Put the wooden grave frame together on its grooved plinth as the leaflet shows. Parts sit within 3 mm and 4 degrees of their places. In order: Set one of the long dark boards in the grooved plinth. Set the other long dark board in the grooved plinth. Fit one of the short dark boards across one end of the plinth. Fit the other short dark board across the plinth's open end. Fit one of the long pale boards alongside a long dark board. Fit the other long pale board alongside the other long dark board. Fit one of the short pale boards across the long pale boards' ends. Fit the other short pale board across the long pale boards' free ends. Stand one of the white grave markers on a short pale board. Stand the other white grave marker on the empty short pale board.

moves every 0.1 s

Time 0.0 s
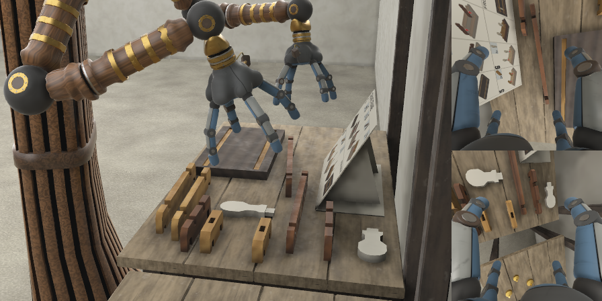C519 R516605574538592506537491407195t500390679i609500679m500609679r391500679e391577570 L566621725507597478410497457195t500610679i610500679m500390679r390500679e474558798

R499499500 L499499500t500499500i499500500m500501500r501500500
Rt500506500i494500500m500494500r506500500 L495498505501500500500t500494500i494500500m500506500r506500500
Rt500512500i489500500m500489500r511500500 L489497513503499499500t500488500i488500500m500512500r512500500
Rt500511500i489500500m500489500r511500500 L480495523505499498500t500489500i488500500m500512500r512500500
R498499501t500509500i489500500m500489500r511500500 L472494531507499498500t500491500i489500500m500511500r511500500e475499520
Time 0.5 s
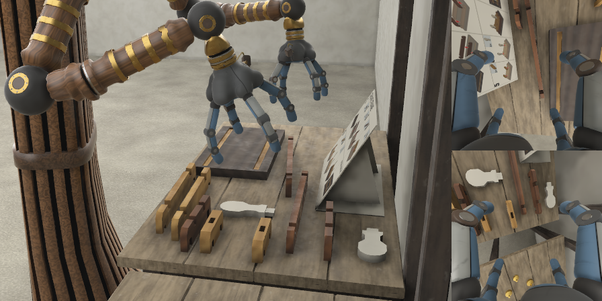C519 R516605574538592506537491407176t500402679i598500679m500598679r402500679e391577570 L560619732510598484410502456175t500598679i597500679m500403679r403500679e469559802

Rt500506500i489500500m500489500r511500500 L467493537509499498500t500494500i489500500m500511500r511500500e472497523
Rt500505500i489500500m500489500r511500500 L465492540510499498500t500495500i489500500m500511500r511500500e469496523
Rt500505500i489500500m500489500r511500500 L465492540510499498500t500495500i489500500m500511500r511500500e468494523
Rt500507500i489500500m500489500r511500500 L465493541511498498500t500493500i489500500m500511500r511500500e468492522
Rt500508500i489500500m500489500r511500500 L465493540511498498500t500492500i489500500m500511500r511500500e467491521
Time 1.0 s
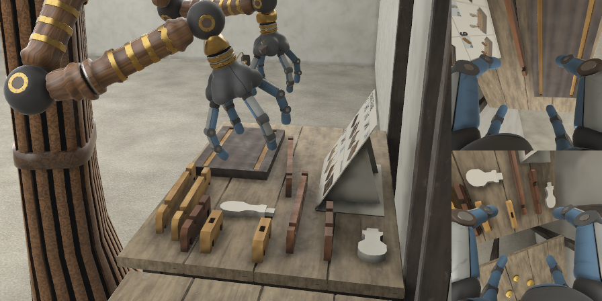C519 R516605574538592506537491407150t500412679i582500679m500582679r418500679e391577570 L542615755517599503412516455150t500588679i581500679m500419679r419500679e450557815

Rt500508500i489500500m500489500r511500500 L465493540510499498500t500491500i488500500m500512500r512500500e467489521
Rt500508500i489500500m500489500r511500500 L465493540510499499500t500491500i488500500m500512500r512500500e466487521
Rt500509500i489500500m500489500r511500500 L465493541511498499500t500491500i488500500m500512500r512500500e466485520
Rt500509500i488500500m500488500r512500500 L465492541511498498500t500491500i488500500m500512500r512500500e464484518
Rt500509500i488500500m500488500r512500500 L465492541510498498500t500491500i488500500m500512500r512500500e463483517
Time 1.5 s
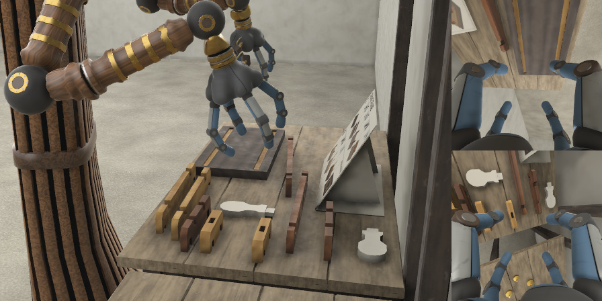C519 R516605574538592506537491407120t500425679i565500679m500565679r435500679e392577570 L524611779522595522415529457118t500574679i564500679m500436679r436500679e429550827

Rt500509500i488500500m500488500r512500500 L465493540510498498500t500490500i488500500m500512500r512500500e462481516
Rt500511500i487500500m500487500r513500500 L465493539510498498500t500488500i488500500m500512500r512500500e462479514
Rt500512500i487500500m500487500r513500500 L465493539510498498500t500488500i488500500m500512500r513500500
Rt500512500i487500500m500487500r513500500 L465493539511499498500t500488500i487500500m500513500r513500500
Rt500513500i487500500m500487500r513500500 L465493539511499498500t500487500i487500500m500513500r513500500
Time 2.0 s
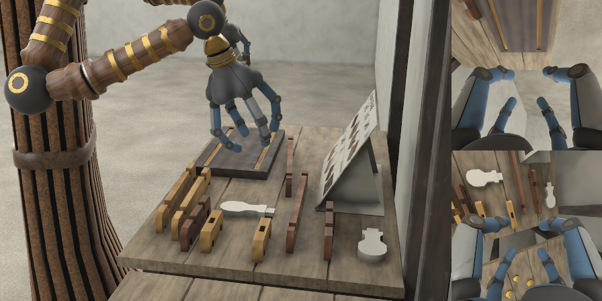C519 R516605574538592506537491407085t500442679i547500679m500547679r453500679e392577570 L506608803526588541418542462083t500556679i546500679m500454679r455500679e406538835

Rt500513500i487500500m500487500r513500500 L466493540510498498500t500487500i487500500m500513500r513500500e460475506
Rt500513499i487500499m500487499r513500499 L466492540510498498500t500487500i487500500m500513500r513500500e460473504
Rt500513499i493500499m500493499r507500499 L465492539510498497500t500487500i494500500m500506500r506500500e459474500
Rt500513500i494500500m500494500r506500500 L465493538510498497500t500487499i494500499m500506499r506500499e462470501
Rt500512500i496500500m500496500r504500500 L465493539510498498500t500496499e474456508
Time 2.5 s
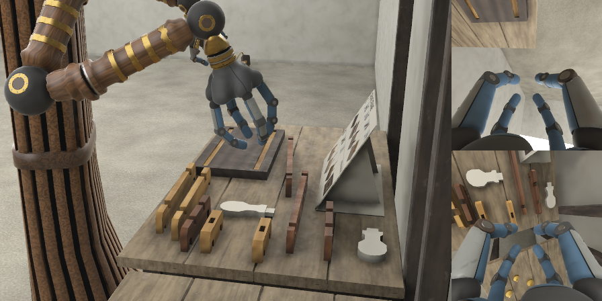C519 R515605574538592506537491407051t500463679i533500679m500533679r467500679e392578570 L487604826529577557422554468049t500536679i533500679m500467679r468500679e383523837

Rt500502499i494500498m500494498r506500498 L466493540510498498500t500493496i485500494m500515494r515500494e486445512
Rt500511495i480500491m500480491r520500491 L466493539510499497500t500498500i498500500m500501500r501500500e492442511
Rt500501500i499500500m500499500r501500500 L467493537509499497500i501500501m500499501e495449507
Rt500509498i492500497m500492497r508500497 L469494535509498498500t500500502e497459505
Rt500512495i487500493m500487493r513500493 L475494528507498499500t500499501i502500501m500499501r498500501e498469503
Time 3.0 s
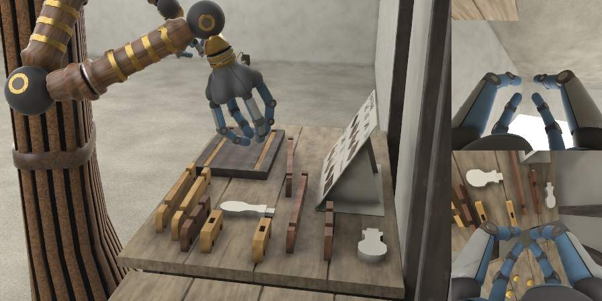C519 R516605574538592506537491407034t500470677i524500676m500524676r476500676e392578570 L472600847531565570426562476043t500533679i529500678m500471678r471500678e378494842

Rt500497501i506500502m500506502r494500502 L484496519505499499500t500492496i488500494m500512494r512500494e499480502
Rt500494504i511500505m500511505r489500505 L491497510t500498500i501500500m500499500r499500500e500489501
Rt500492505 L496498503t500499501
L499499499r493500503
hold
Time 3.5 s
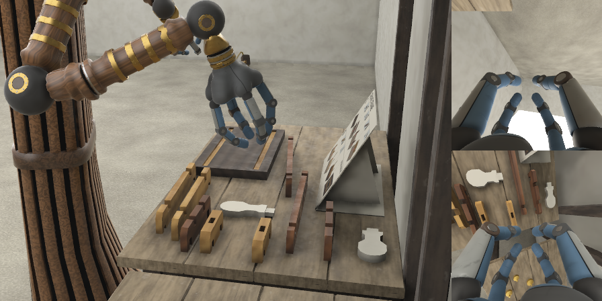C519 R515605574538592506537491407040t500470679i529500679m500529679r471500679e392577570 L467599853531561572426564478041t500530679i530500678m500470678r470500678e377489842

hold
Ri501500500m500501500r499500500
hold
R499500498 L499498498
hold
L500499498
hold
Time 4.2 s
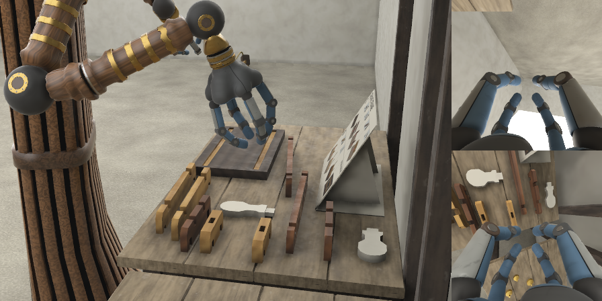C519 R515605574538592506537491407041t500470679i530500679m500530679r470500679e392577570 L467599852531561572426564478041t500530679i530500678m500470679r470500679e377489842

hold
B499499502
L499499499 B492495511
B481487528
B471479545
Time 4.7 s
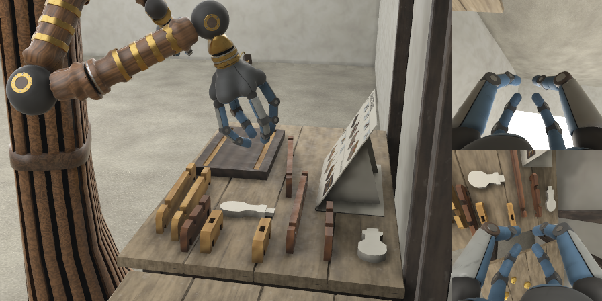C519 R518605578537592508542491410041t500470679i530500679m500530679r470500679e392577566 L453600852526562574427563473041t500530679i530500678m500470679r470500679e367489838

B463473556
B460470560
B461471558
B467476550
B477483536
